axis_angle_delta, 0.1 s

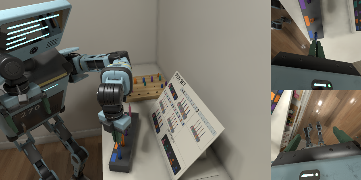R 347 -115 1065, 0 0 -100, 0 -100 0, 110. L 586 61 961, 0 0 -100, 100 9 0, 4. Base. Camera 952 -259 1489, -54 65 -54, 79 62 -4

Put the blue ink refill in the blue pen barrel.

left position: 0.0 0.0 -2.3; rotation: -0.81 -0.52 0.27 0.1; gripper: 0.0
base: 0.0 0.0 0.0
